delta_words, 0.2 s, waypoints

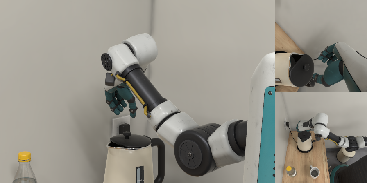R -22 302 1234, 28 91 31, -75 0 66, 40, tips 15 20 124, 21 74 125, 4 75 125, -12 75 122, -27 77 109. Camera 609, 1 19 98, 100 -4 0

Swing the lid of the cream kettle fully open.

R down 30 tipaway 0 open 1t500500500i500500500m500501500r500500500l500500500
